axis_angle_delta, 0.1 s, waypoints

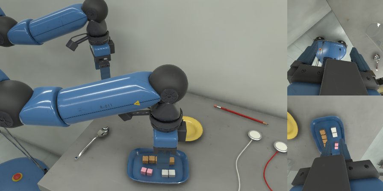R 588 -410 69, 0 0 -100, -37 -93 0, 25. L 532 -14 80, 0 0 -100, 0 -100 0, 94. Camera 408 -773 589, 26 73 -63, 94 -34 0

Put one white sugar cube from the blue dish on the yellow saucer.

right position: 0.0 0.0 -3.0; rotation: -0.29 -0.91 0.28 0.2
left position: 0.0 0.0 0.0
